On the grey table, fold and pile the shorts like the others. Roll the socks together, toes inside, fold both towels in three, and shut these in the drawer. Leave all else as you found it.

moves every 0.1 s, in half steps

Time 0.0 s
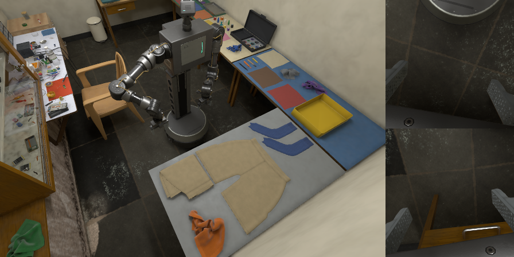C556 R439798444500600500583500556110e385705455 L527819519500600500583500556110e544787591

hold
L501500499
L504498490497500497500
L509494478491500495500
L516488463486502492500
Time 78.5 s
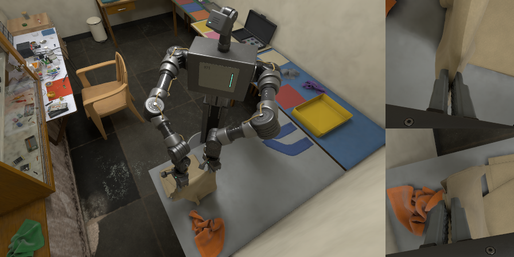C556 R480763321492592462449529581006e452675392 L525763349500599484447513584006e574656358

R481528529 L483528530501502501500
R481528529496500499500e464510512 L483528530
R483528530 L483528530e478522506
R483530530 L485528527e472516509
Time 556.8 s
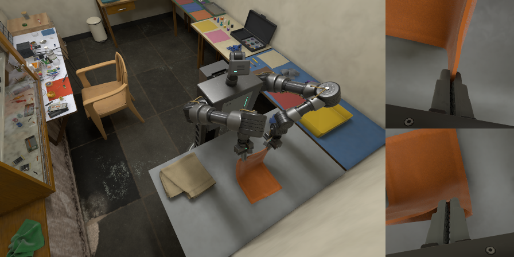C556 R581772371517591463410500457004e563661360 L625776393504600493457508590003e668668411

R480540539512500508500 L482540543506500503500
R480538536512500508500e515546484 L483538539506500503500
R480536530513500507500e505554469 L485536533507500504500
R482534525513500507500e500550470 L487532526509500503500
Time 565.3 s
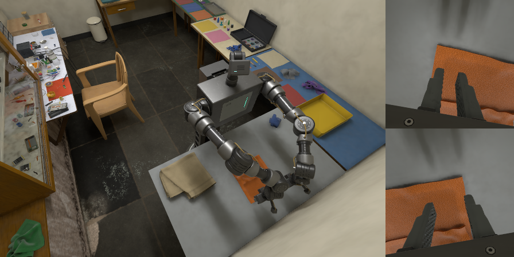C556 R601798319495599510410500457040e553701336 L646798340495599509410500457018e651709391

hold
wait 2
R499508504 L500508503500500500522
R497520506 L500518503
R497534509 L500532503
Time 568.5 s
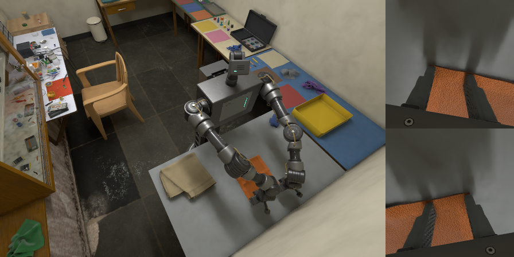C556 R600820321496599509410500457040e555718338 L646820341495599509410500457040e644725390

R510506504500500500490 L490506496500500500490
R511506505500500500490 L486506495
R513506507500500500490 L486508495500500500490
R513506507501500501490 L486508495501500501490
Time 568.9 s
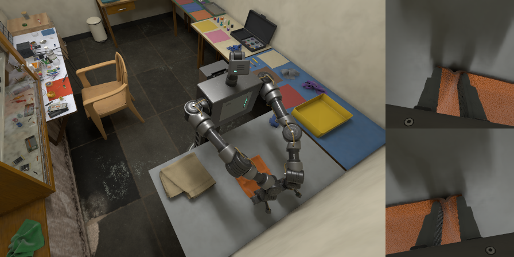C556 R602820322496599509410500457020e557719340 L644820340496600509410500457020e642725390

R513506507501500501490 L489506495501500501490
R509506505500500500493 L490508496501502501490
R503506503500500500495 L496508499500500500495
R501506501 L497506500500500500495
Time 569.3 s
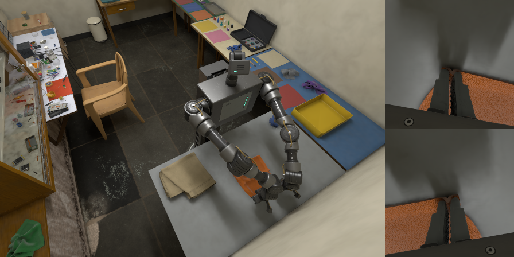C556 R604820323496600509410500457005e558719341 L642820339495599509410500457005e639726389

hold
hold
hold
R501506501500500500490 L500508500501500499490
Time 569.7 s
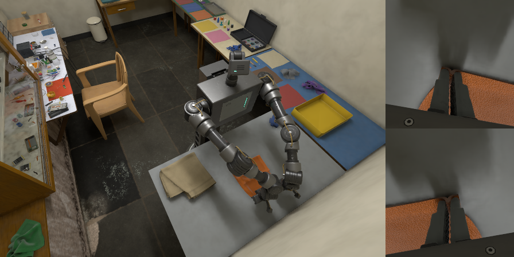C556 R604820323496599509410500457005e559719341 L642820339495600509410500457004e640726389

hold
hold
hold
R499498504499498499500 L499502507499500501500
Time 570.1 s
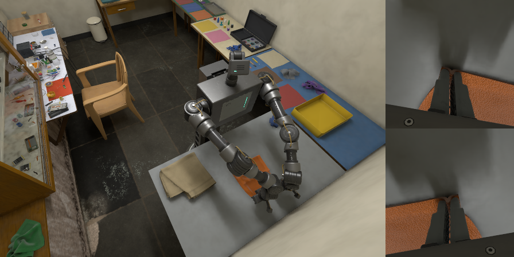C556 R604820323496600509409500458004e559719341 L642820339496600509410500457004e639726389

R496488507496498496500 L497492509492500500500
R495474511488500492500 L496476513486500498500
R493462516486500489500 L493460516481502496500
R491458522484498488500 L489454520480502498500
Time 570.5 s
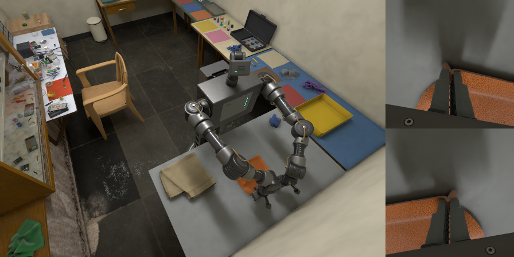C556 R603815325502600501410502457004e551714335 L641815341498600499409498458004e655720394

R489460520485498486500 L488458522480500498500
R491462522485500486500 L489460523480500498500
R489462523487500488500 L488464527480502498500e558490535
R488464527486498489500 L487464529480502498500e551488534
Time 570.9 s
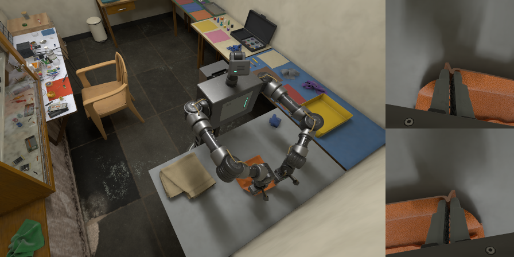C556 R601808329510599492410505456004e542707330 L639808346500599487409495458004e669716402

R487466529484498488500 L485466533480500498500e542490531
R487470532484498488500 L485470533481500496500
R487476532484500488500 L484476534481502496500
R485484533484498488500 L484482534479502496500
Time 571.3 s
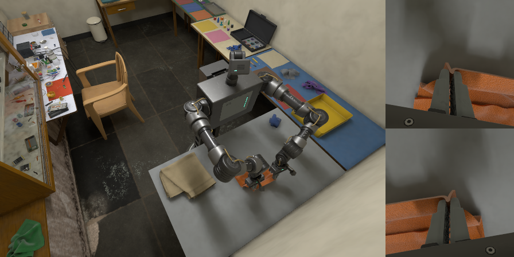C556 R598801336519596479411508455004e538702328 L635801353504596472409492460004e676713408

R485484530483498486500 L484484534479502496500
R484486532481498488500 L483488536477502495500
R483488536481498488500 L481488537479502494500
R483490539481498488500 L481490540479502494500
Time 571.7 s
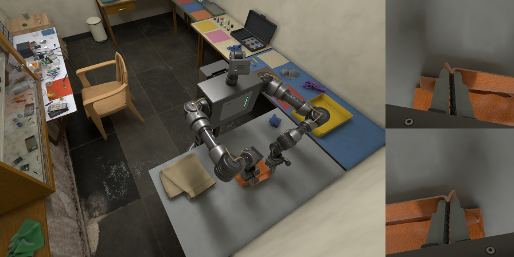C556 R595798343528590467413510453004e539701328 L632798360507590457408489462004e680714411

R483492539481498488500 L481492540479502494500
R485496533486498489500 L485496533481502496500
R489498526488498492500 L488496524486502498500
R493498513 L493498513
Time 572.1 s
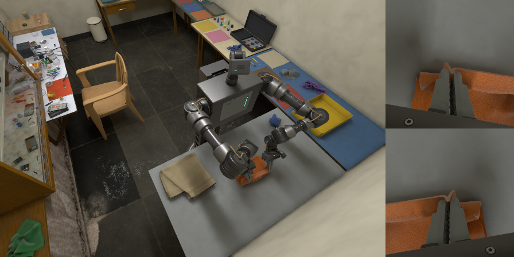C556 R592797349534585459414511450004e546702332 L629797366509584447407488465004e680716412

hold
hold
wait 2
L499500501
hold
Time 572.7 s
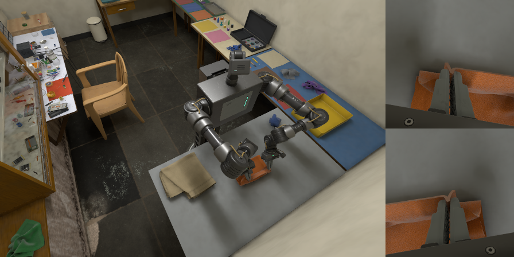C556 R592797349534585459414511451004e547702332 L629797367509584447407488465004e680716411

R501500499 L500500500
R503500497 L503500497 B499500500
R503500494 L503500494e503494500 B497500500
R505500491e496496499 L504500493e503496503 B495500500
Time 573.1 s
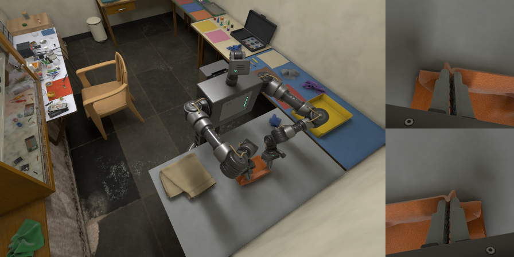C556 R592798349534585459414511451004e546702333 L629798366509584447407488464004e680716412

R507498490 L505498489 B493500500
R508498486 L508496486 B492500499
R508500483 L508498483 B490500499
R508500480500500497500 L509500478 B489500499
